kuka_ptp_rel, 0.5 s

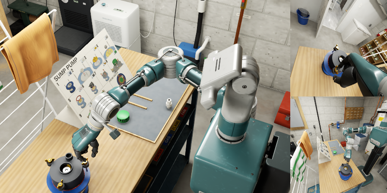R joints 84 31 -88 107 71 -58 23, 505 65 185, -2 -5 -100, 56 83 -5, 10, tips 15 29 125, 15 64 125, 6 43 74, -10 40 66, -21 39 59. Torso joints 758. Base. Camera -16 620 1194, 33 -64 -70, -89 -45 -1

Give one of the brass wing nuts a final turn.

PTP_REL {A1 -4.96, A2 -8.05, A3 8.44, A4 -21.60, A5 31.92, A6 -15.02, A7 -67.87}
GRIP(10.2)
